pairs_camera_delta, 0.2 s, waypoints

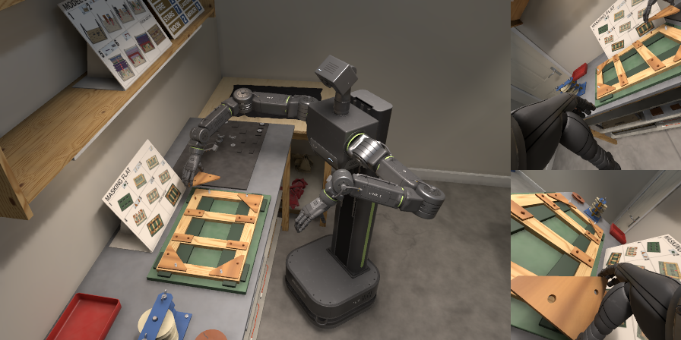R -267 42 1850, 3 79 61, -39 57 -72, 81, tips 13 -18 99, 18 94 101, 3 100 100, -11 94 100, -24 91 83. L 193 188 1436, 3 80 60, 97 -16 16, 81, tips 13 10 103, 18 -89 104, 3 -90 105, -11 -90 102, -24 -88 86. Base. Camera 1243, -3 -80 -60

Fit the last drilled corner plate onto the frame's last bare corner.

R: position x=-2 y=+40 z=-17 rotation rx=-0.8 ry=-7.9 rz=-5.9 thumb thumb_x=-2 thumb_y=+10 thumb_z=+3 index index_x=-2 index_y=-4 index_z=+1 middle middle_x=+2 middle_y=-14 middle_z=+3 ring ring_x=+0 ring_y=+1 ring_z=+0 little little_x=+0 little_y=+0 little_z=+0 | L: position x=+0 y=+0 z=+0 | base forward=+0 left=+0 turn_left=+0.0
